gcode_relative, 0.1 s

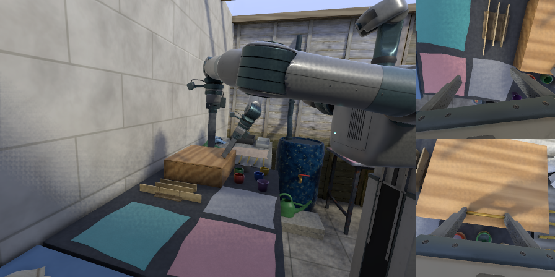R 518 -369 125, 45 -13 -88, -27 -96 0, 97. L 602 -37 257, 0 0 -100, 0 -100 0, 128. Base. Camera 598 725 409, 2 -98 -19, -100 -3 4

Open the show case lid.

T1 G91 G1 X0.6 Y0.2 Z2.3 A0.0 B0.0 C0.0 S91.3
